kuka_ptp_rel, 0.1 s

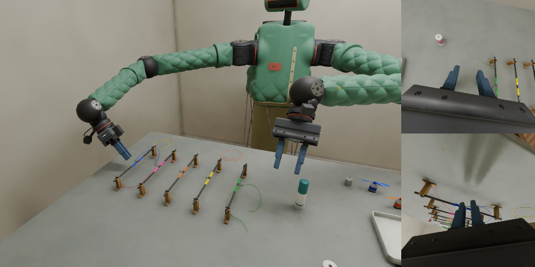R joints 82 64 -88 68 125 -79 -118, 856 -595 856, 5 58 -81, -89 -34 -30, 13. L joints 87 23 -85 86 58 -67 -130, 978 -52 960, 58 -19 -79, -31 -95 0, 40. Torso joints 582. Camera 1506 -152 1304, -87 -21 -44, -22 97 -2

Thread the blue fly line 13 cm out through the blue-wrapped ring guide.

R: PTP_REL {A1 0.16, A2 0.11, A3 0.16, A4 0.69, A5 -1.49, A6 -0.80, A7 -2.70}
